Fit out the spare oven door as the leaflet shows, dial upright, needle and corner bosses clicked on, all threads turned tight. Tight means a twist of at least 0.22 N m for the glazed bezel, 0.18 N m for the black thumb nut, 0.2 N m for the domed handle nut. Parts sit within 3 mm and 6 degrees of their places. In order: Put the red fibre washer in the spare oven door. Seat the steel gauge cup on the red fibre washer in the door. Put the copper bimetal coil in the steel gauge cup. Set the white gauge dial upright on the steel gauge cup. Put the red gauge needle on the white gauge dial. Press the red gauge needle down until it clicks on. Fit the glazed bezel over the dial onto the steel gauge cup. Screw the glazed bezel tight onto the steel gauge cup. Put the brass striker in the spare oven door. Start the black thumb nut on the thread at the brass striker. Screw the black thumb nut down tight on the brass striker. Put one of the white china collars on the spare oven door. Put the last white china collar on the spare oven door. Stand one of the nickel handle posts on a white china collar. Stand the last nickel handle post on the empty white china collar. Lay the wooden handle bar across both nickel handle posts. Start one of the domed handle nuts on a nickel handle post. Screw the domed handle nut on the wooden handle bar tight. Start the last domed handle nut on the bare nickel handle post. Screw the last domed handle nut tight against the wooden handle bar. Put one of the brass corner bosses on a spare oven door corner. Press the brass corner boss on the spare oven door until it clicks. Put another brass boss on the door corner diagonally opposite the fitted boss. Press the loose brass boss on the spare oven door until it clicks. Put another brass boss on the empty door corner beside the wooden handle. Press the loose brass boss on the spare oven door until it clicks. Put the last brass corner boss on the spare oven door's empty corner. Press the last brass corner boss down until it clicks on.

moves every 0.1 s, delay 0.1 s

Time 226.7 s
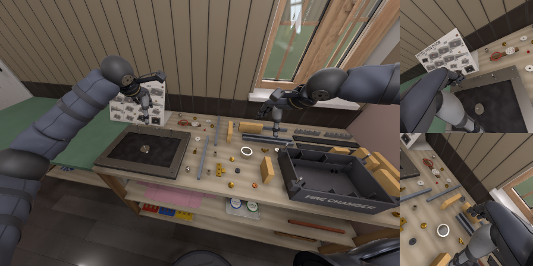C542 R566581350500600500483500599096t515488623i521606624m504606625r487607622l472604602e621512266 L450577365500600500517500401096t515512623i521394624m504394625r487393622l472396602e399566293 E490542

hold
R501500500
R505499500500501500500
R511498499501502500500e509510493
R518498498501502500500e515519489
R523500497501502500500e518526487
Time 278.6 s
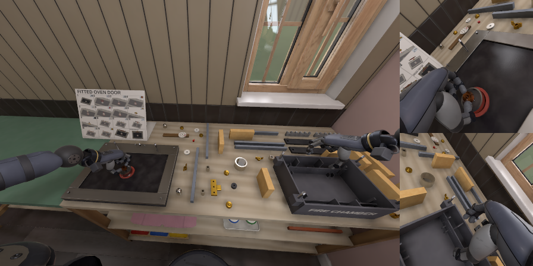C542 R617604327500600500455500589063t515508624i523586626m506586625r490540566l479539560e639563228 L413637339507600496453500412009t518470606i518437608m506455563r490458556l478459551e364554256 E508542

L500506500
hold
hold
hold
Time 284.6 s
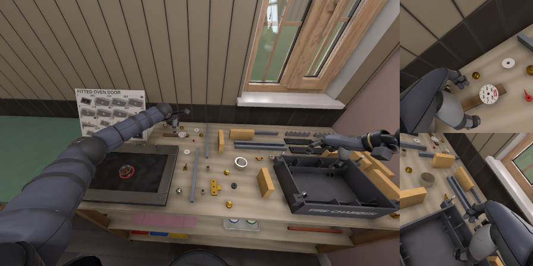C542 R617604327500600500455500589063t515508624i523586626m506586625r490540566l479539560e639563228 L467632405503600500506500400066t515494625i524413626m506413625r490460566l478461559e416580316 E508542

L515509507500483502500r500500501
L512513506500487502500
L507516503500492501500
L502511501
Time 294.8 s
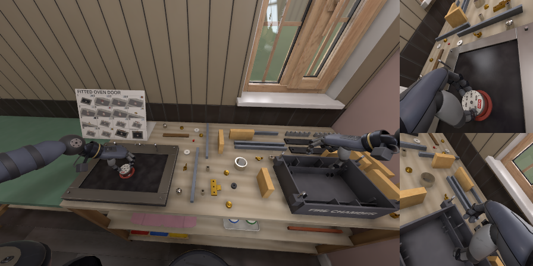C542 R617604327500600500455500589063t515508624i523586626m506586625r490540566l479539560e639563228 L415635340500600500414500449032t514480624i524432626m506433625r490457556l478458551e365559262 E508542

hold
hold
hold
L500503499500501500500
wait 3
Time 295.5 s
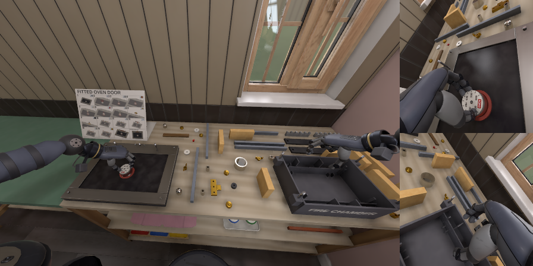C542 R617604327500600500455500589063t515508624i523586626m506586625r490540566l479539560e639563228 L415635340500600500414500450032t514480624i524432626m506433625r490457556l478458551e365559262 E508542

L500500500500500500500
hold
hold
hold
Lt502487497i499507498m500504498
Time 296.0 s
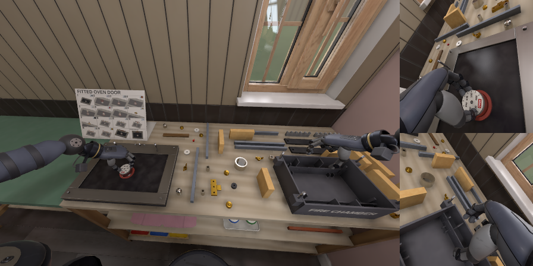C542 R617604327500600500455500589063t515508624i523586626m506586625r490540566l479539560e639563228 L415635340500600500413500450032t515480624i524432626m506433625r490457556l478458551e366559262 E508542

Lt501496499i500502499m500502499
Lt500501500i500499500m500499500
Lt500502500i500498500m500498500
Lt500503500i500496500m500496500
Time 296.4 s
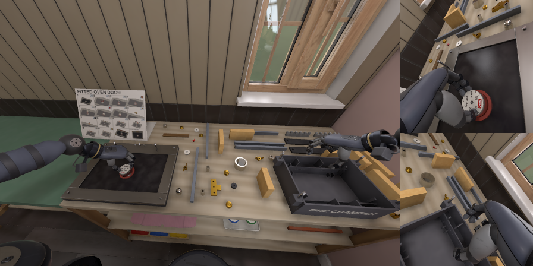C542 R617604327500600500455500589063t515508624i523586626m506586625r490540566l479539560e639563228 L415635340500600500413500450034t515481624i524431625m506433625r490457556l478458551e365559262 E508542

Lt500505500i500495500m500495500
Lt500513500i500487500m500486500r500502504l501501504
Lt500516500i500487500m500486500r500501503l500501503
Lt500514500r500502506l501502505
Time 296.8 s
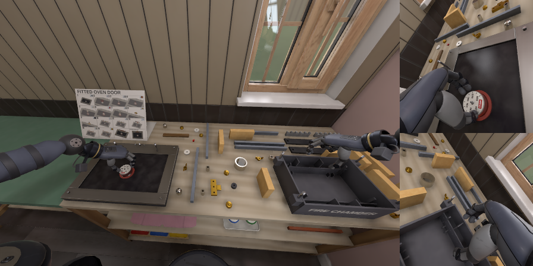C542 R617604327500600500455500589063t515508624i523586626m506586625r490540566l479539560e639563228 L415635340500600500413500450046t515486624i524424626m506426625r490458556l478459551e365559262 E508542

Lt500502500l500501503
L500499500t500495500l500500503
L500495500t500493500r500500502l500500503
L500490499r500500502l501500502
